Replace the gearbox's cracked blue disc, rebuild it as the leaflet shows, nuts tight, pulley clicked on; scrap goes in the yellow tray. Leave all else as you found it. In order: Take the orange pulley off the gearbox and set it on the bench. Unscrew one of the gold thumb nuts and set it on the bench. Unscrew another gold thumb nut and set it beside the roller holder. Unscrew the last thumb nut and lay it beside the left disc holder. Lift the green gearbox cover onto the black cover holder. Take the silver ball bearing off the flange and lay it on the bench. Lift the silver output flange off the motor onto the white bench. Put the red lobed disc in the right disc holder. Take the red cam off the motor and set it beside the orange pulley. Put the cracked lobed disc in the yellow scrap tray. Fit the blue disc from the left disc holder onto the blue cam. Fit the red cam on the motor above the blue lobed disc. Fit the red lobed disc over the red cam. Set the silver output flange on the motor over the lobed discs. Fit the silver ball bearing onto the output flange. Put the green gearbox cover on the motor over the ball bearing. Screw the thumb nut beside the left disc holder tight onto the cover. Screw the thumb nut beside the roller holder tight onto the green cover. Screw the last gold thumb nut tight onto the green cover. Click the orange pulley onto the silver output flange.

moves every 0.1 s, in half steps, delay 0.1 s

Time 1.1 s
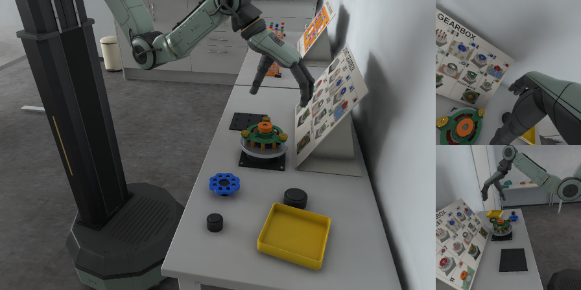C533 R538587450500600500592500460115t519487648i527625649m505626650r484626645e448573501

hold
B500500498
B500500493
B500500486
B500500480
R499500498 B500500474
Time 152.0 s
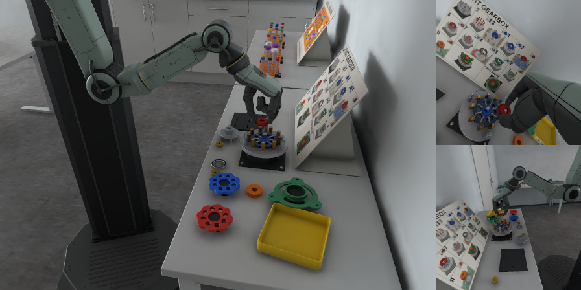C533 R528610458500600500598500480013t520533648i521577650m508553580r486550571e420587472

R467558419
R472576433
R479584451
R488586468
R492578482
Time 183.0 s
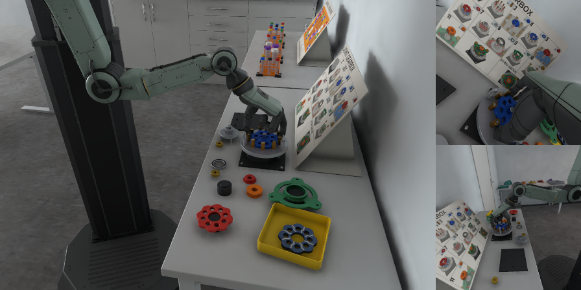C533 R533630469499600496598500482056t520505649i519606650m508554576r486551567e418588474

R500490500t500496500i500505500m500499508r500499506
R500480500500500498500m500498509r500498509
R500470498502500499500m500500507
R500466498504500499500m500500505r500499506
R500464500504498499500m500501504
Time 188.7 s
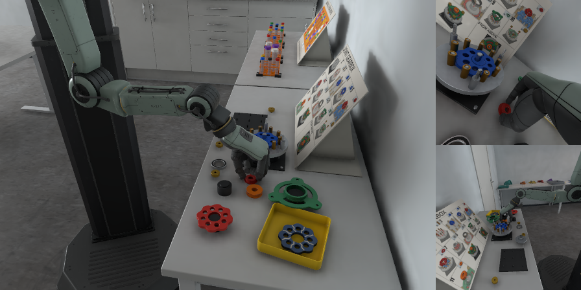C533 R520644437500600500598499480014t520534649i520581650m508553587r487549577e409589470

Rt500502500
Rr500500499
Rt500503499i500497499
R498502500i501496499
R498494500
R500486500
R500480500
R500480500
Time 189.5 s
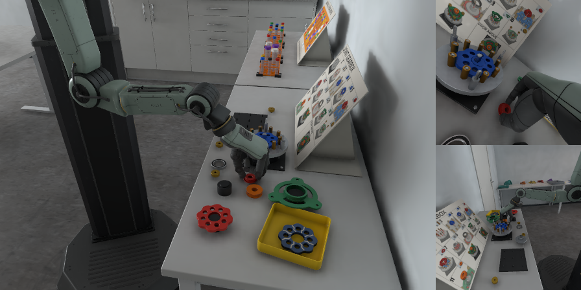C533 R520643437500600500598500480013t520535648i521580650m508553585r487549576e409589470

R500484500
hold
hold
hold
R500486500
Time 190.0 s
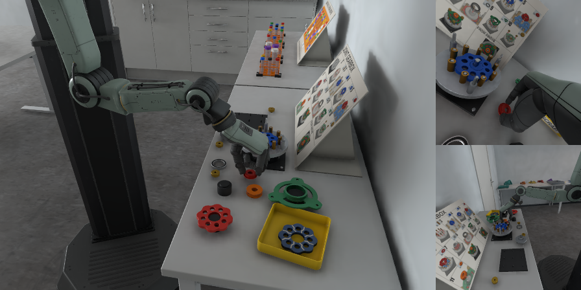C533 R520640437500600500598500480013t520535648i521580650m508553585r487549576e409589470

R501470502
R504446507
R506426516
R511414530
R520412544
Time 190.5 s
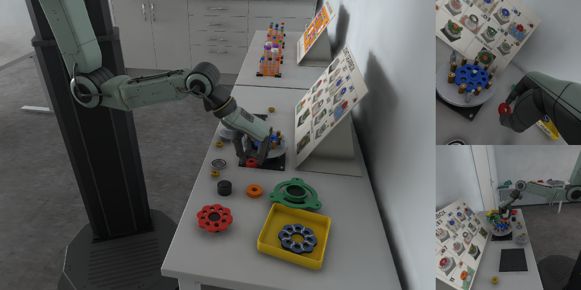C533 R520629439500600500598500480013t520535648i521580650m508553585r487549576e411589470

R527420563500500502500
R532436578
R536462586
R536490586
R528520569
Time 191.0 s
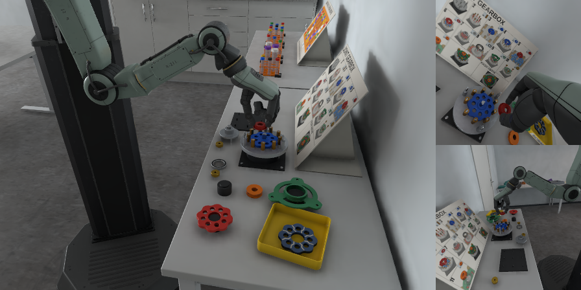C533 R528610457500600499598500480013t520535648i521580650m508553585r487549576e420587471

R519540546
R509550521500500500500
R500550506t501503500
R498536500
R500520498
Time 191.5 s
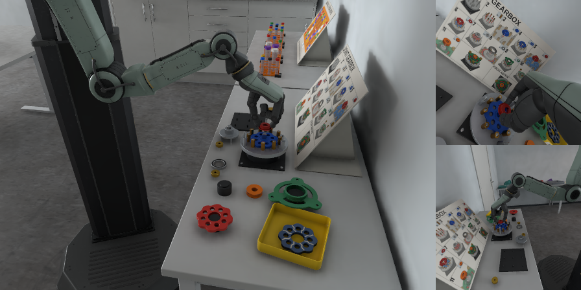C533 R532620468499600499598501480013t520535648i521580650m508553585r486549576e420587474

R500510500
R500504500
hold
hold
hold
hold
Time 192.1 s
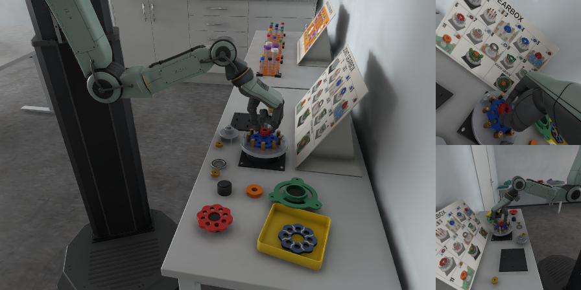C533 R533623468499600499598501480013t520535649i521580650m508553585r486549576e419587474

hold
R499504498
R497508497499498498500
R497510497
R500510500
R500508500
Rt499502500
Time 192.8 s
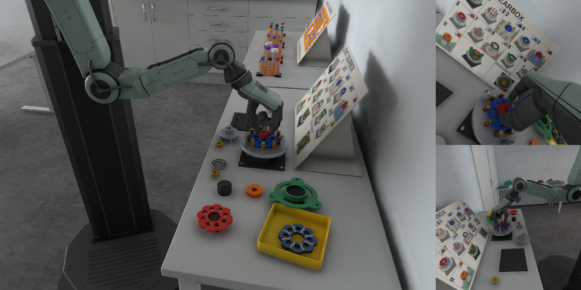C533 R532625468500600498598499481011t520536649i521579650m508553585r487549576e418588474

hold
hold
R498502500500486500500
R498502500500470500500t500501500i500498500
R500502498500466500500
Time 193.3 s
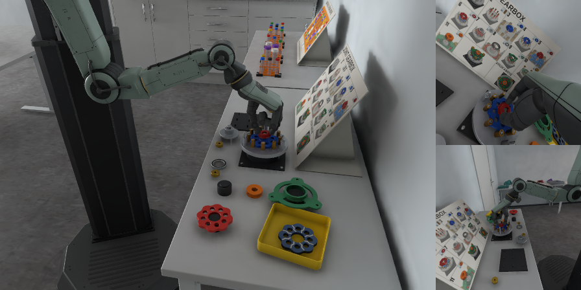C533 R532625468500600498599499485011t520537649i521579650m508553585r487549576e418588474

R500502498500472500500i500498500m500500501
R500502500502496500500t499500500r500500501
R500502500502522500500
R500502502500536500500m500500501
R500502502500540500500r500500501
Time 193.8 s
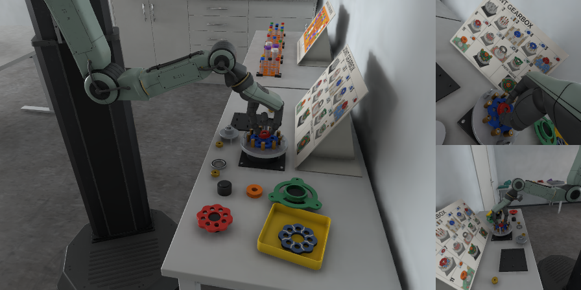C533 R532625468500600499600499495011t520536649i521579650m508553586r486549576e418588473

R500502500500538500500i500499499m500500501
R500502500498532500500
R500502500498530501500m500500501
R500500500500524502500t501501499
R500500500500500500500t502502499i500497500
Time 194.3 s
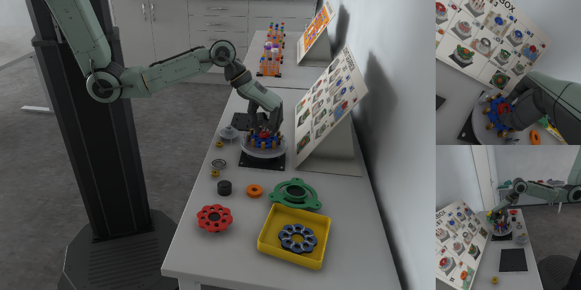C533 R532625468500600498592500462012t519536649i521580650m508553587r486549577e419588475

R500500500500476500500m500500499r500500499
R500500500500466500500m500500498
R500500500500468500500
R500500500500482498500t500502500r500500499
hold
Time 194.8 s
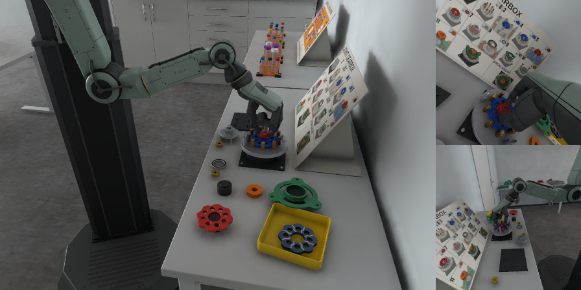C533 R532625468500600498598500478011t521536648i520580650m508553586r486549576e418588474

hold
hold
Ri500498500
Rt500501500
R500502500i500499500r500500501
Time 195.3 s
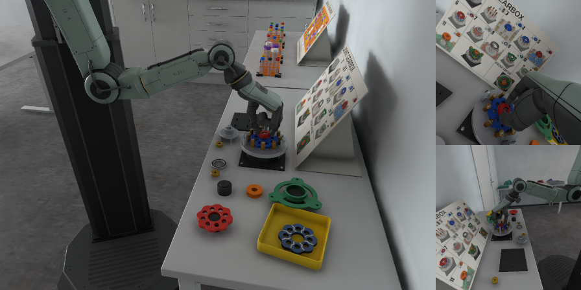C533 R532625468501600498598499480011t520536649i520579650m508552585r486549576e418588474

Rm500500501
hold
hold
R500508500m500500501r500500501
R500514500
R498516500
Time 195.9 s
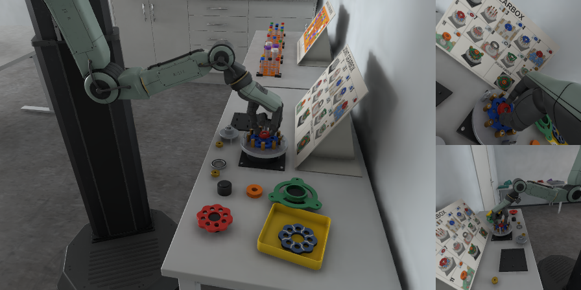C533 R532626468501600498598499480012t520535649i520580650m508552586r486549577e418588474

R500514500m500500501
Rt499501499
hold
hold
hold
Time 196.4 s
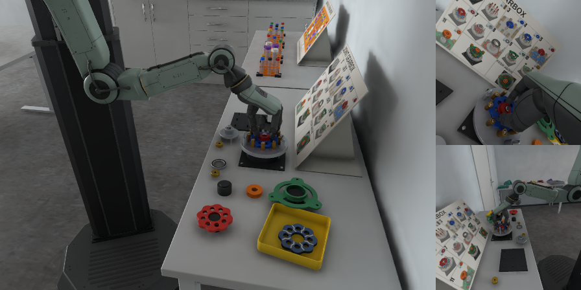C533 R532628468501600498598499480013t519535648i520580651m508552587r486549577e417588474

R500502500500498502500t500502500
Rt500501500i500499500
Rt500499500i500501500
R500502500500502500500
Rt500499500i500502500
R500500500500500500500t500498500
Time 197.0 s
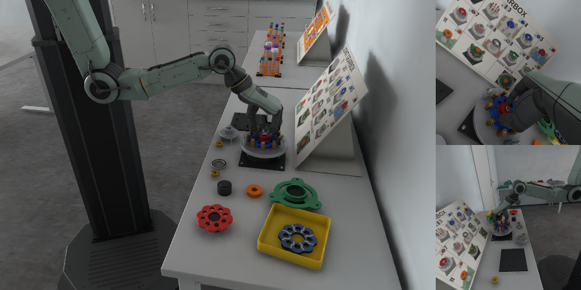C533 R532628468500600498598500480014t519534648i520581651m508552587r486549577e418588474

R500488500502498500500t500496500i499504500
R500476500t500494500i499506500r500500501
R500464498i499503499m500500501
R500460500502500500500m500500502r500500502
R500468500i500499500
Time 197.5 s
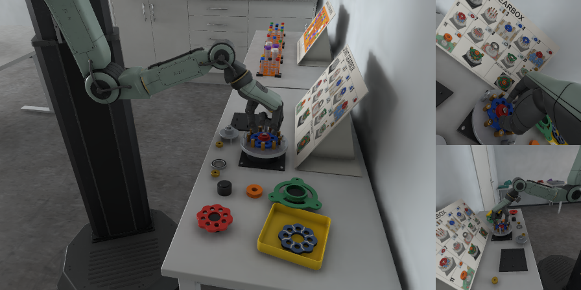C533 R532623468500600499598500481022t519528649i520586650m508552588r486549578e418588474

R500480500
R500490500i500499500
R500496500
hold
hold
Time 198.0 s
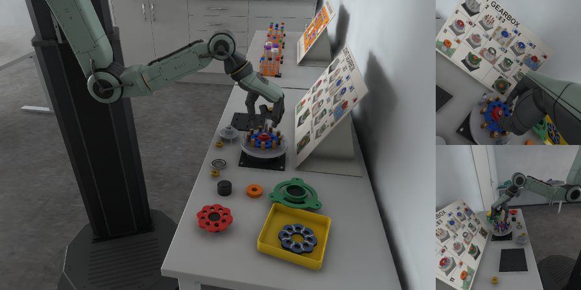C533 R532618468500600500598500481022t519528648i520585650m508552589r486549580e420587474

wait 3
R499490498t500496500i499504500
R496482491t500492500i499507500
R485484469t500489500i500510500
R474490448t500489500i500511500
R461498426t500489500i500511500
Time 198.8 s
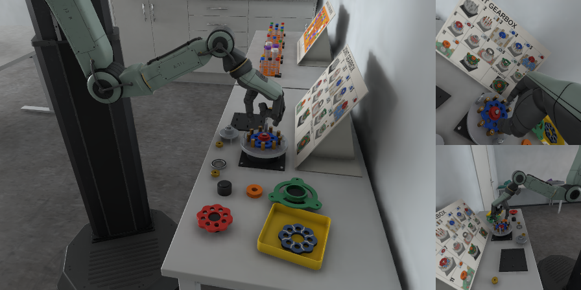C533 R531615465500600500598500481032t519521649i519592650m508552589r486549580e420587473

R455502410t500489500i500511500
R452506405t500488500i500511500
R452510403t500489500i500510500
R452514403
R452516405
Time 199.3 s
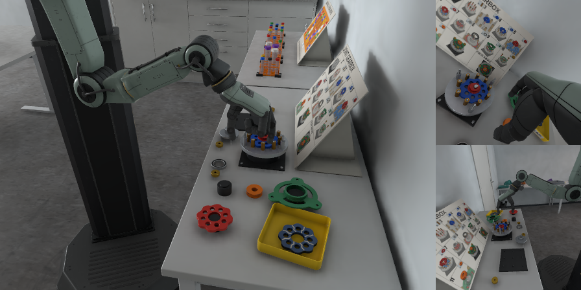C533 R518616441500600500598500481059t519503649i519609650m508552589r486549580e412589469

R452516405
R452518405
R454524406
R455526408
R458528415
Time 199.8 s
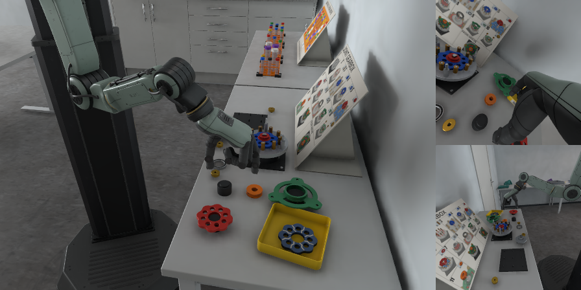C533 R505621414500600500598500481064t519500649i519612650m508552589r486549580e409589466

R463530427
R473532446
R479530460
R489524479
R496518491
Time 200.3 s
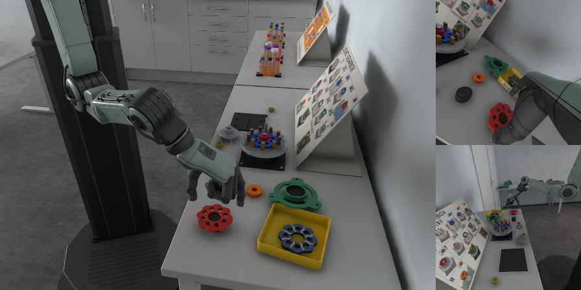C533 R496630396500600500598500481064t519500649i519612650m508552589r486549580e410588461

R499510498
hold
hold
hold
hold
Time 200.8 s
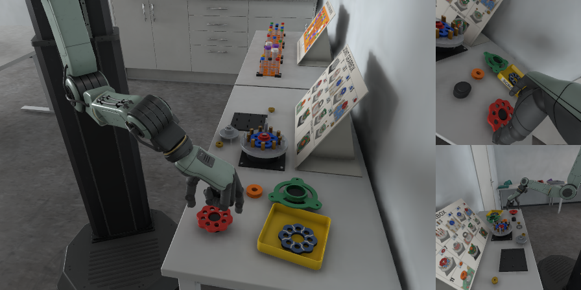C533 R495632395500600500598500481064t519500649i519612650m508552589r486549580e409588461

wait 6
R500510500
R498522500
R498528500
R500526500
R500520500
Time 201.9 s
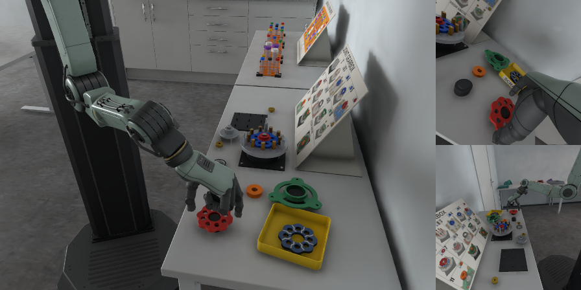C533 R495636395500600500598500481064t519500649i519612650m508552589r486549580e409588461

R500514500
hold
hold
hold
Rt500504500i500497500
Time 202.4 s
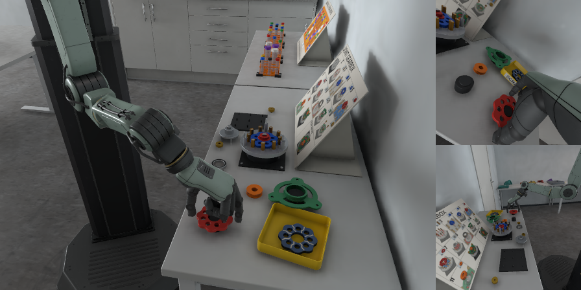C533 R495640395500600500598500481064t519500649i519612650m508552589r486549580e409588461

Rt500506500i500496500
Ri500496500
Rt500505500i500496500
Rt500505500i500496500
Rt500501500i500499500
Rt501505500i501496500m500500499r500500499
Rt501509501i501491501m500500496r500500496
Rt501511501i501489501
Rm500500496r500500496
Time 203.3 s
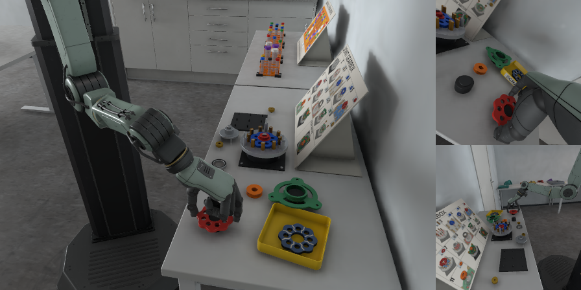C533 R495640395500600500598500481055t520506649i520607650m508552588r486549578e409588461

Rt500511500i500489500m500500496r500500497
Rm500500496r500500497
Rm500500496r500501497
hold
Rm500500496r500501497
